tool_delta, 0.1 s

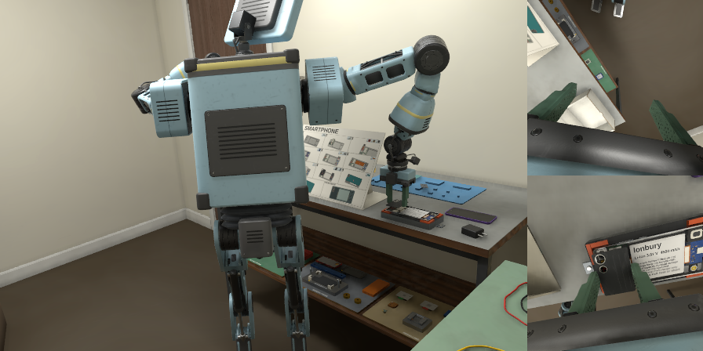R 421 559 1410, 0 100 1, 66 1 -75, 47. L -211 249 1815, 0 100 0, -100 0 4, 110. Base. Camera 613, -2 29 96, 100 9 0

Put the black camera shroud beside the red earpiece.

R500500501500500500496 L500500500 B500500500
